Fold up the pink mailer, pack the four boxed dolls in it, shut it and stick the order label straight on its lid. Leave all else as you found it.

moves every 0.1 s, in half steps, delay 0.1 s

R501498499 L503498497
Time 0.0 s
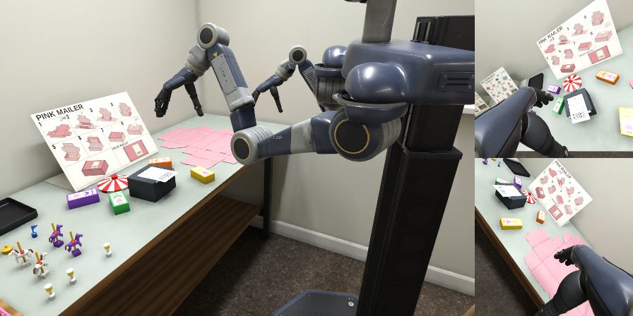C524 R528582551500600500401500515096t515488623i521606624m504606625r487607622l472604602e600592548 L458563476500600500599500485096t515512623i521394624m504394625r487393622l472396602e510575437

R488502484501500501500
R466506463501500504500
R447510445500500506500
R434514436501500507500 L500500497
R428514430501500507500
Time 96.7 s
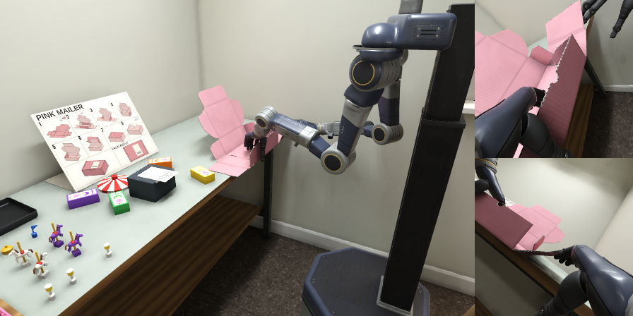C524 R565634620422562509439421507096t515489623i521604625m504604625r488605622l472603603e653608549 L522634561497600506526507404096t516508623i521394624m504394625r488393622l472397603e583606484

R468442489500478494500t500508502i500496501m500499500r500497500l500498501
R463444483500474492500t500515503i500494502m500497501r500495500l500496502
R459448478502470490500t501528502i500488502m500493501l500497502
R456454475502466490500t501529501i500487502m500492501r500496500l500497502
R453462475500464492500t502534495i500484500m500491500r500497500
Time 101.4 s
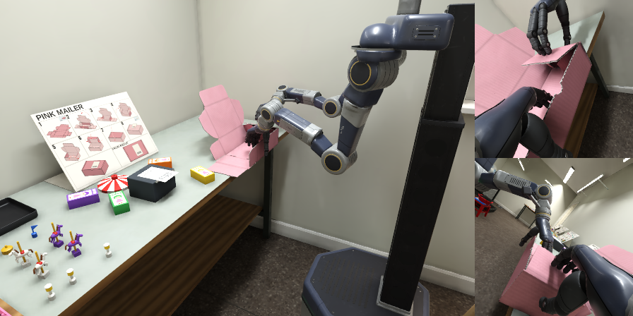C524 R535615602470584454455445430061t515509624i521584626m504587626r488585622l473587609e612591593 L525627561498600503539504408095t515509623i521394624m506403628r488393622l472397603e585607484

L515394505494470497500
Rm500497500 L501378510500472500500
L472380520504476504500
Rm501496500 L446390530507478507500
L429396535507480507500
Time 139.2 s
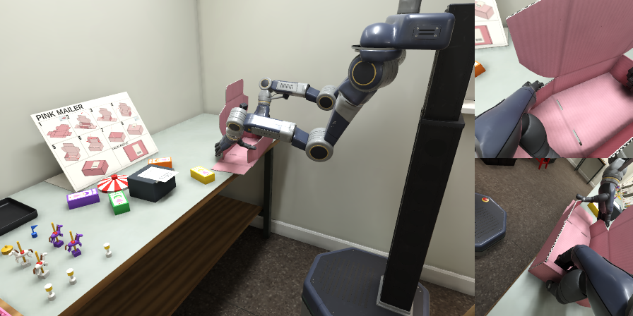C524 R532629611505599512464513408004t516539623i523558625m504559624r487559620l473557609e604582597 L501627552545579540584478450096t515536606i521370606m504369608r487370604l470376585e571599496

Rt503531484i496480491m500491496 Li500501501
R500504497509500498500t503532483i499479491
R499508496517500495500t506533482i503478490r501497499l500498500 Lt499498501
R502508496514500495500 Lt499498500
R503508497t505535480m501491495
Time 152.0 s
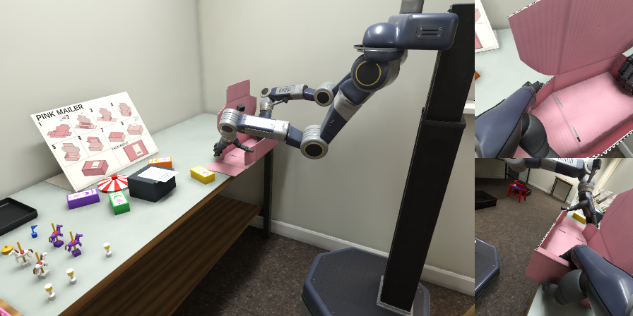C524 R536632602516596476450487414007t520534624i521555624m504556624r488555621l472556609e600579598 L499626548550580533576478438096t515536607i522370607m504369608r487370604l470376585e565597496

Li499501500
Rt496512497 Lt502498501
Ri500500499
R513536499486510488500
R514538501481512491500
R514540501475514493500i500500501 Lt501498501
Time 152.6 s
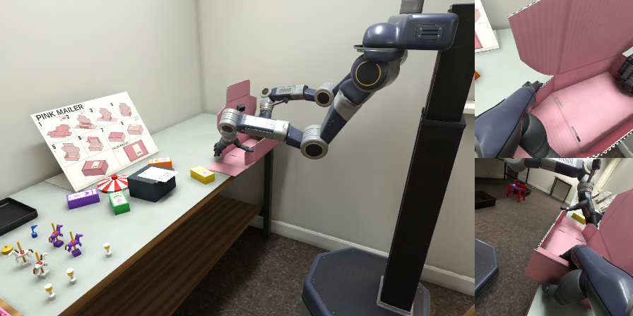C524 R536632601515596476450486415009t520532625i521555623m504557624r488555620l472556609e601579598 L499626548551580533576478438096t515536606i521370607m504369608r487370604l470376585e565597496

hold
R515540502482512489500
hold
Lt499498502i500501501
Lt499497502
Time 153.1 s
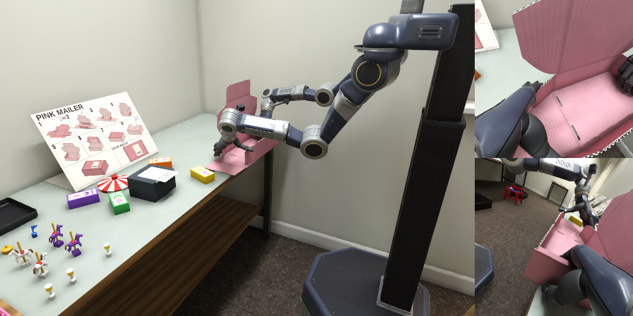C524 R536632601511595473450482416011t520531625i521555624m504557624r488556621l472556609e601579598 L499626547551579534576478438096t516537606i521370607m504369608r487370604l470376585e565597496

hold
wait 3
R515538502490510480500t496513497i500501500 Lt499497503
R515538502500508473500t495512497m500501501l501501500
R514538501501506472500t495511497r500501500
R514540501501502472500t496509497i500501500r500501500 Li501500501
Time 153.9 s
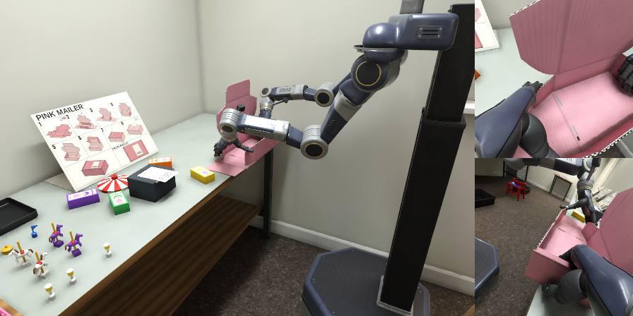C524 R536632602517596478449490415009t520532625i521556624m504558624r488559621l472556609e601579598 L500626547550580534576478439096t514536607i520371607m504369608r487370604l470376585e565597496

R514540501498502474500r500501501
Rr500503502 Lt501498501
Li501501500
Rt497508498 Lt501498501
Lt501498501
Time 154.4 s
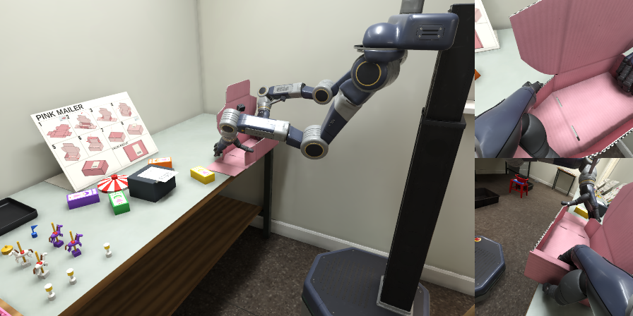C524 R536632602522596481449495414010t519532625i521557624m504558624r488559619l472556609e598576598 L499626547550580534576478439096t514536606i521371607m504369608r487370604l470376585e565597496

Rr499504502 Lt502499501i501500500
hold
Ri500501500
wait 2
R513520499496504490500
R509504498500504494500l500501500
R507494496507502502500t497506499m500501501l500502500e524526497
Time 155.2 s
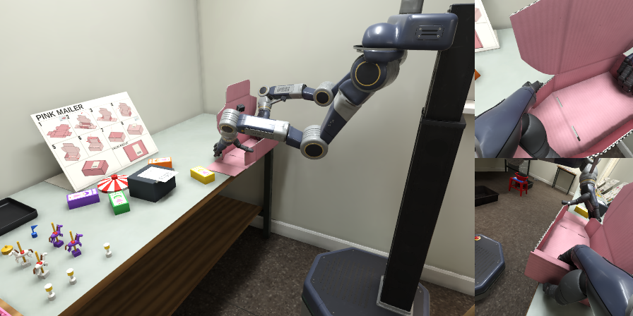C524 R536632602521596483449496414010t518533625i521558624m504558624r488560620l472556609e599578597 L499626548551579534576478439096t516536606i522370607m504369608r487370604l470376585e565597496

R507488493512500508500t497502499i500502501m500502501r500502501l500505500e533532494
R508488490508500506500t498499499i500503501r500500501l500506500e520520495
Rt500499500i500503501m500502500 Lt500498501
Li499500500
hold
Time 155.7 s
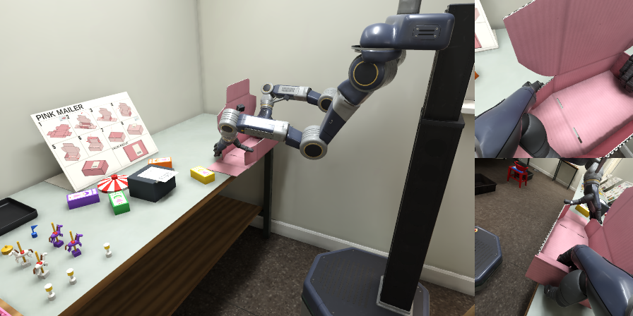C524 R537630602517598490448500414016t515530625i521561625m504561625r488562622l472563609e606585596 L499627548551580533576478438096t516536606i522370607m504369608r487370604l470376585e566597496

Rt501503499 Lt499499501
Rt501504499
hold
R501502499501498501500t501505499
R500506500501496504500
R501508501503498503500t500502499i500503500m500503500r500503500l500503500 L501502499
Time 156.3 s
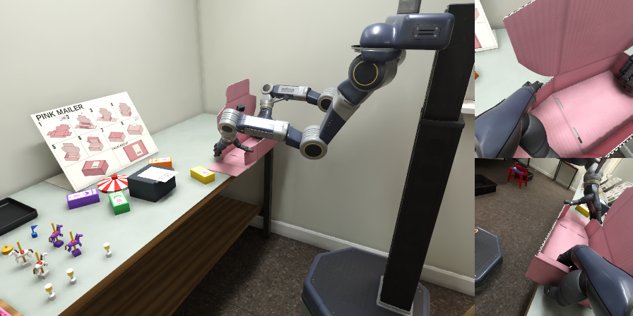C524 R537631602517598490449500414015t515531625i521561625m504561625r488562622l472563609e605585596 L499627548551580533576478438096t515536606i521370607m504369608r487370604l470376585e566597496

R503504500504498502500t500501499
R504500499508498503500t500497499i500505500m500505500r500505500l500505500
R503496497511500503500t500496499
R503496497508500503500t500496500 Lt499499501
Rt500498501
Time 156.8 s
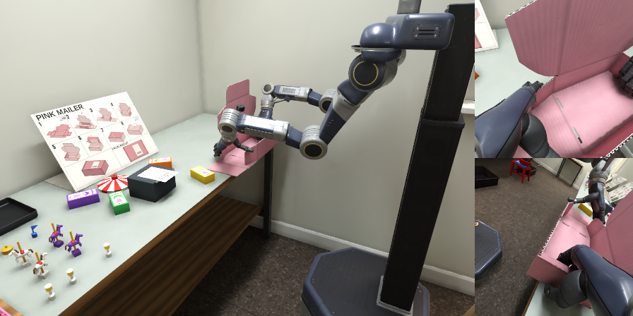C524 R537631602514599496451503413022t515529624i521566625m504566625r488567622l472568609e607586595 L499627548551580533576478438096t516536606i521370607m504369608r487370604l470376585e566597496

hold
hold
hold
R501486499506502500500t500498500i500501500m500501500r500501500l500502500 Li500501501
R501470499510502502500t500496500i500503500m500503500r500503500l500504500 Lt498499500
R503460497513504502500i500503500
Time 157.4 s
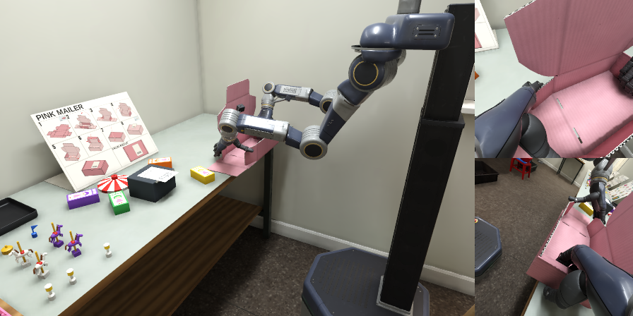C524 R537630602514599499450506413025t515527624i521567625m504567625r488568622l472569609e608587595 L499627548551580533576478438096t516536606i521370607m504369608r487370604l470376585e566597496

R504454496513506502500t500497500i500504500m500503500r500503500l500503500
R502448496515506502500t500498500m500503500r500503500
R500446497515504502500t500497500i500503500m500504500r500503500l501503500
R498448504513504502500i500502500
R497452511510504502500t500497500i500503500m500503500r500503500l500503500 Li501500500
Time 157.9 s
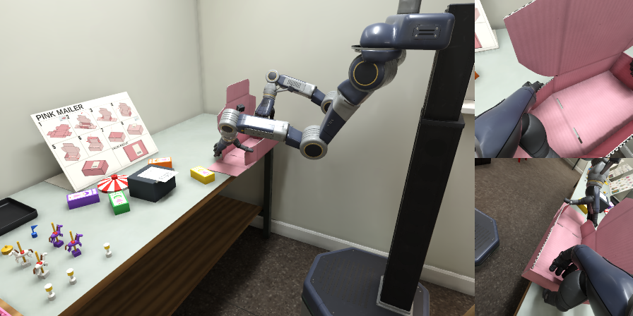C524 R537617602511599511446516417035t515522624i521572625m504572625r488573622l472574609e609588595 L499627548550580533576478439096t515537605i521371607m504369608r487370604l470376585e566597496

R496458517507502502500
R498468518504500499500t500497500i500502500m500502500r500502500l500502500
R502480520
R508492520l500501500
Li499500500
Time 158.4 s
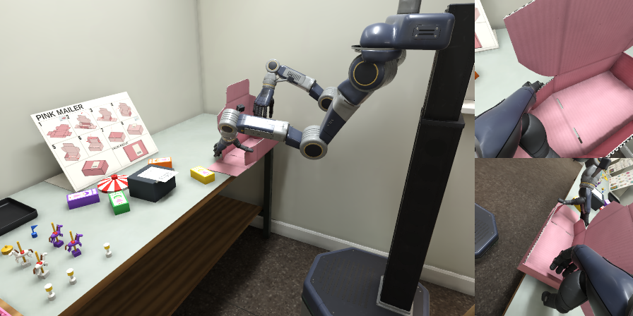C524 R536607607511598517445520419042t515518624i521575626m504576625r488576622l473578609e606584598 L499627548551580533576478439096t515537605i522370607m504369608r487370604l470376585e566597496

R504498504
hold
R501500499
hold
hold
hold
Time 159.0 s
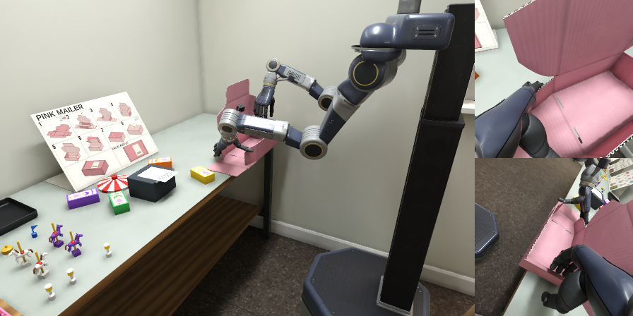C524 R537607609511598517445520419043t514518624i521575626m504576625r488576622l472578609e607584599 L499627548551580533576478439096t515537605i521370607m504369608r487370604l470376585e566597496

R500500497
hold
R501500499
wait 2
R503510500
R504520502
R503522503 Lt500499501
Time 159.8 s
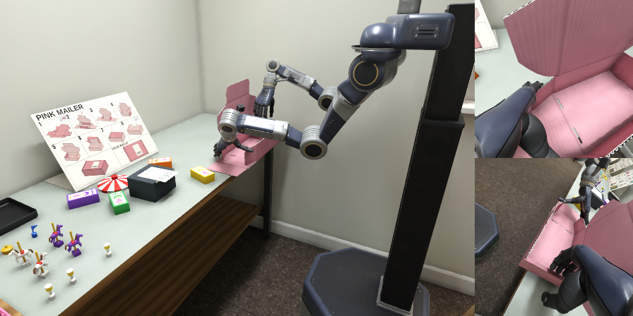C524 R537608609511598517445520419043t514518624i521575626m504576625r488576622l472578609e607584598 L499627548551580533576478439096t515537605i521370607m504369608r487370604l470376585e566597496

R501520501
R501518499
R501520499i500501500 Lt499499501
R503524500
R504528502501502499500i500503501m500504502 Lt498499501
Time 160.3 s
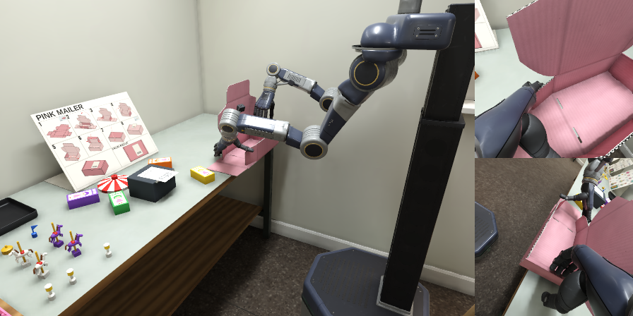C524 R537612609510598516445519419040t515518624i521573625m504573624r488576622l472578609e608585598 L500627548550580533576478438096t516537606i521370607m504369608r487370604l470376585e566597496

Ri500505501
Rm500507503 Li500501500
Ri500503501
R507522505i500499500m499509505
Rm499510506
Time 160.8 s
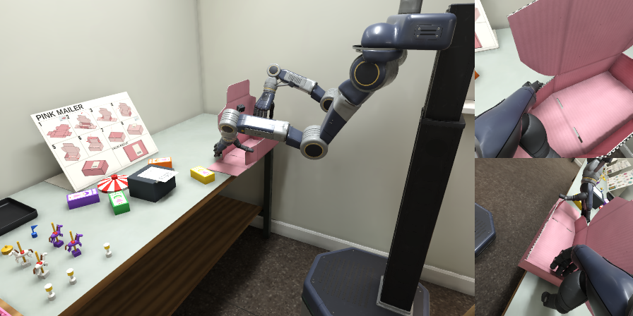C524 R536613609509598516444518419041t514518624i521578626m505570622r488576622l472578609e608586597 L499627548550580533576478439096t516536606i521371607m504369608r487370604l470376585e566597496

Rm499511506 Lt497499501i500500501
Rm499513507
Rm499514507 Lt497499500
Rm499516507
R507524505502500496500m499517507
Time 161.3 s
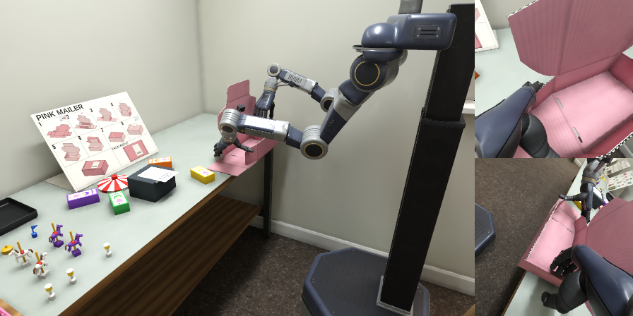C524 R536612609508598516444518419041t514518624i521576625m504571623r488576622l472578609e608586597 L499627548550580533576478439096t515536606i521370607m504369608r487370604l470376585e566597496

R508524509493496507500m498518507
R511526512482492519500
R511530512479492525500m498518506
R508534506480496526500m498517505
R507534505482496527500m498517504
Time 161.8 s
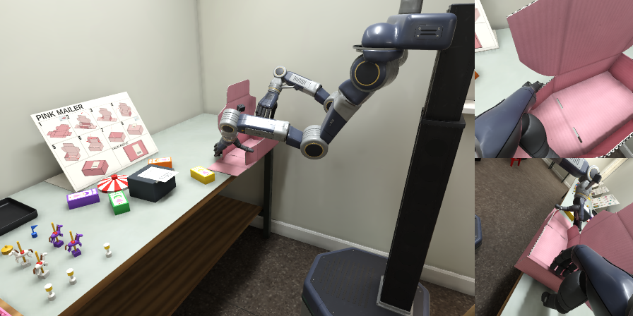C524 R537613610489599502447496415043t514518624i521577625m504574625r488576622l472578609e613589597 L500627548550580533576478439096t514537606i521370607m504369608r487370604l470376585e565597496

R504536504483496526500m498517504 Lt499499501
R501536501489496526500i500498500m499517504
R496534496495494527500t500503500i500495500m500506503r500498500l500498500 Lt500499501
R480532475507492523500t501506500i500497500m500500501 Lt500499501
R465532459522492518500t501514497i500492499m500497499r500495500l500495500 Li500501500
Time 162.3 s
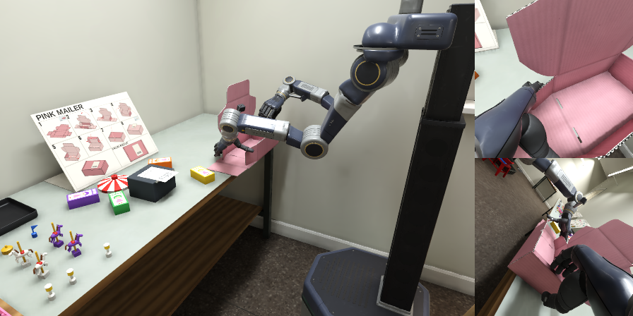C524 R536616610458590490458471414038t515520624i521576626m504570623r488574622l472576609e620596592 L500627548550580533576478439096t514536606i521370607m504369608r487370604l470376585e565597496

R463540469530498516500t501506499i500497499m500503502
R472548487530504516500t500506499i500496500m500506506r500495500l500495500 Li500500499
R480552496529506517500t500504500i500497500m500509509 Lt500499501
R483556502526508514500t500506499i500496499m500510510r500497500l500497500
R481556509522508510500t500506498i500495499m500510511r500497500l500497500
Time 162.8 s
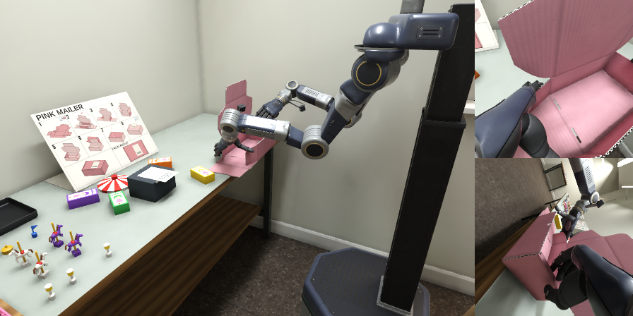C524 R530617606441580512460484410017t516531623i521570625m505556612r488568622l472571609e624600585 L500626547550580534576478438096t514536606i521370606m504369608r487370604l470376585e565597496

R481556512518508505500t500506498i500496499r500497500l500497500 Lt501499500i500500501
Rt501505499i500496500m500510513
R492552510505504493500t501505499i500497500l500498500
Rt501506499i500497500m500511515r500499500 Li500501501
Rt501508498i500496499m500510514r500498500l500498500
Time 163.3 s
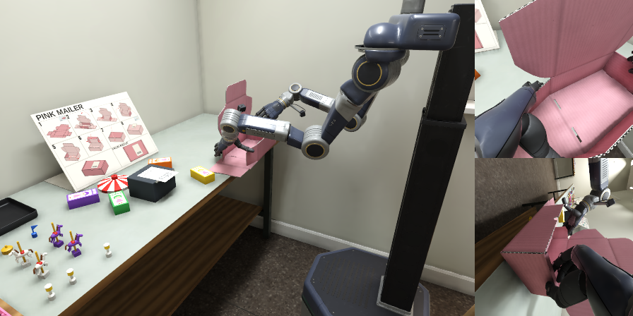C524 R528618607436573523457491410007t516536622i521564624m505553610r488565622l472567609e628603580 L500626547550580534576479438096t515536606i521369606m504369608r487370604l470376585e565597496

R494550511499502490500t501509497i500496499r500498500 Li500501501
Rt501511496i500496499m500509514r500498500l501498500 Lt500500501
Rt501512496m500508514 Li500501501
Rt501513496i500497500r500499500
Rt501514495i500497499m500507513r500498500l500499500 Li500501501
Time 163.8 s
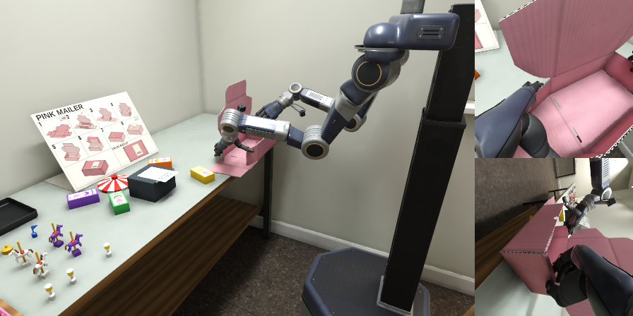C524 R528618607436573524457492410003t516538622i521559623m505553611r488562622l473564609e628603580 L500626547550580534576479438096t515536607i521370607m504369608r487370604l470376585e565597496

Rt501515494i500496498l500498500
Rt501516493i500495498m500506512
Rt501518493
Rt501519492i499495499m500506512r500499500 Lt500500499
Rt502520491i499494498m500505511
Rt502521491i500493498l500499500
Rt502522490i500492497m500504511r500499500
Rt502523489i500491497 Lt500499501
R495540507497500494500t502524488m500503511
R497528503499500496500t502525488i499490496
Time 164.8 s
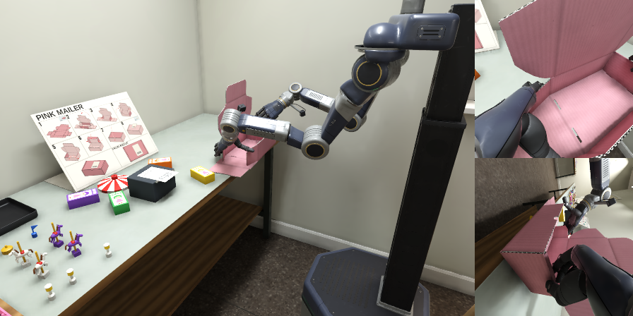C524 R528618607436573524457492410002t516539622i521558623m504553612r488559622l473561609e628603580 L500626547550580534576479438096t515537605i521370607m504369608r487370604l470376585e566597496

R497514500500500497500t503527487i499489496m500502510r500499500l500499500
R499504496500500500500t503528486i499488495m500502509l500498500 Li500501500
R499504496t502530485i500486495m500502508r500498500l500498500
R500506494t502531484i499484494m500501506r500497500l500497500
Rt501532483i499483493m500501504
